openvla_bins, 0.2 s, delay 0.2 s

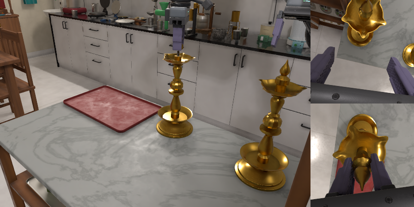R 77 -195 842, -1 90 45, -25 43 -87, 31. L 378 -159 680, -25 96 10, -81 -26 53, 94. Base. Camera 524, 1 -90 -44

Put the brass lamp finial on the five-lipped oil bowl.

128 131 130 128 128 128 0 128 128 128 128 128 128 255 128 128 128
